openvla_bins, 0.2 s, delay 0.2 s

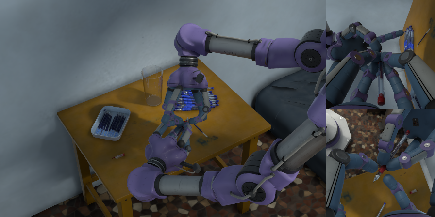R 72 47 1739, -5 100 3, -88 -6 47, 22, tips 0 -21 163, 144 0 160, 0 21 163, -146 0 157. L 61 61 1717, 43 -57 70, 62 75 23, 4, tips 0 11 178, 11 1 179, 0 -12 178, -12 0 178. Camera 1420, -3 -73 -68

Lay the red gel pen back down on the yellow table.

128 128 128 128 128 128 9 128 130 128 128 128 128 128 126 128 128 128 128 128 128 128 128 128 128 0 128 128 128 128 128 128 128 128 128 128 128 128
